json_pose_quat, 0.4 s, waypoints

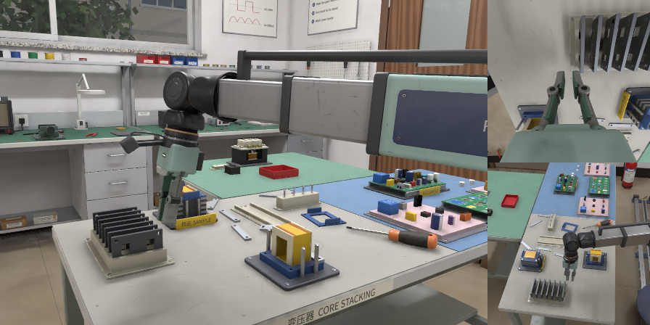R 703 251 105, 0 21 -98, 100 -1 0, 14. Base. Camera 25 510 343, 83 -52 -19, -53 -85 2
{"arm": {"position": [0.703, 0.251, 0.105], "rotation": [0.074, -0.706, -0.701, -0.072], "gripper": 0.014}, "base": [0.000, 0.000, 0.000]}

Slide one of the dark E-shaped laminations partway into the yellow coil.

{"arm": {"position": [0.730, 0.296, 0.101], "rotation": [0.091, -0.703, -0.699, -0.092], "gripper": 0.013}}
